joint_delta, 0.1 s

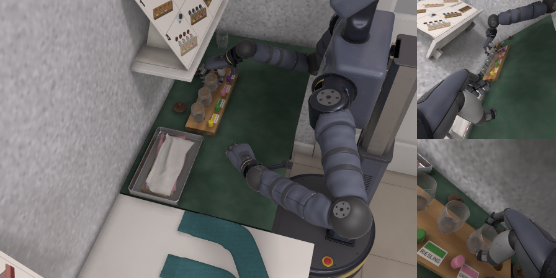R joints 14 13 -22 109 3 -72 19, 554 -135 73, 17 1 -99, 98 12 17, 46, tips 15 15 124, 23 76 125, 6 76 125, -10 43 56, -22 41 51. L joints 80 111 -116 138 128 -19 -74, 299 269 157, 21 -27 -94, -57 74 -35, 40, tips 15 -19 124, 21 -74 125, 4 -74 126, -13 -75 122, -28 -77 110. Torso joints 757. Base. Camera 67 1087 1372, 24 -57 -79, -94 -33 -5

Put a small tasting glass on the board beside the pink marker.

R499500500500499501500503t500498500i500503500m500503500r500500500l500500500 L500500500500500500500499t500499500m500500500l500500500 B500500500
